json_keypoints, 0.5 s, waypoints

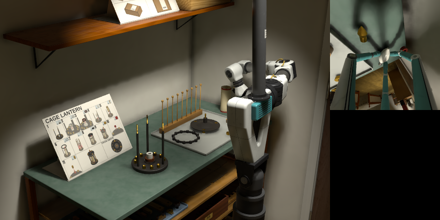R 352 -677 26, -44 -9 -89, -74 -53 42, 30, tips 0 -22 199, 18 11 199, -18 13 199. Base. Camera -777 1592 1108, 57 -73 -38, -79 -61 0
{"arm": {"points": [405.3, -665.6, 132.8, 370.6, -663.4, 15.3, 333.4, -689.8, 36.5], "thumb": [0.0, -21.6, 199.2], "index": [17.6, 11.3, 199.2], "middle": [-18.2, 12.6, 198.6]}, "base": [0.0, 0.0, 0.000]}

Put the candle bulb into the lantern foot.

{"arm": {"points": [398.5, -651.4, 167.8, 368.1, -665.6, 51.4, 341.9, -681.5, 65.0], "thumb": [0.0, -12.6, 197.2], "index": [10.6, 3.3, 196.2], "middle": [-13.3, 2.6, 196.6]}, "base": [0.0, -0.2, 0.000]}
